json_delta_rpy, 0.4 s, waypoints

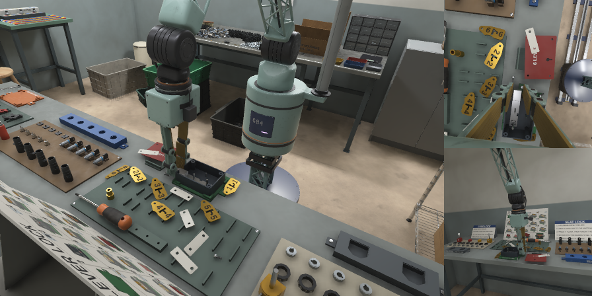R 758 -7 889, 1 -1 -100, -100 2 -1, 29. Base. Camera 1243 420 1386, -72 -41 -56, -52 85 5

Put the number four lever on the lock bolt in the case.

{"arm": {"position": {"x": 4.0, "y": 1.4, "z": 54.1}, "rotation": {"roll": -0.3, "pitch": 0.1, "yaw": 6.2}, "grip": 0.39}, "base": {"forward": 0.0, "left": 0.1, "turn_left": 0.0}}
